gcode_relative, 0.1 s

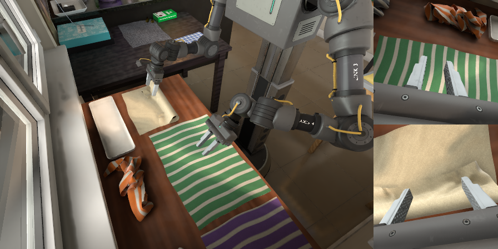R 513 -251 892, 34 -3 -94, -7 -100 0, 86. L 522 260 978, 71 -4 -71, -5 -100 0, 31. Camera 783 602 1606, -32 -57 -76, -86 51 -1

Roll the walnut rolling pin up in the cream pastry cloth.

T1 G91 G1 X-3.6 Y8.2 Z-1.1 A0.0 B0.2 C0.0 S98.3
T2 G91 G1 X0.0 Y0.0 Z0.0 A0.0 B0.0 C0.0 S30.7
